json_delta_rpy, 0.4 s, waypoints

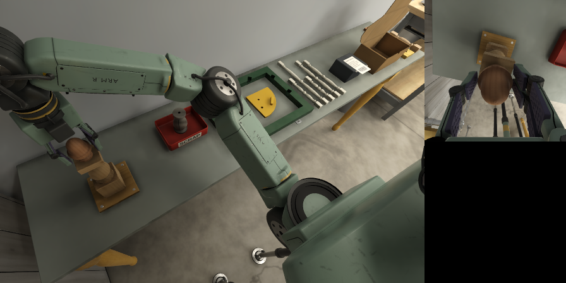R 600 393 246, 0 0 -100, 32 -95 0, 57. Base. Camera 258 264 690, 43 -31 -85, -48 -87 8

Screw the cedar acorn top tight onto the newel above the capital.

{"arm": {"position": {"x": 0.2, "y": 0.1, "z": 0.2}, "rotation": {"roll": 0.1, "pitch": 0.0, "yaw": 48.8}}, "base": {"forward": 0.0, "left": -0.1, "turn_left": 0.0}}
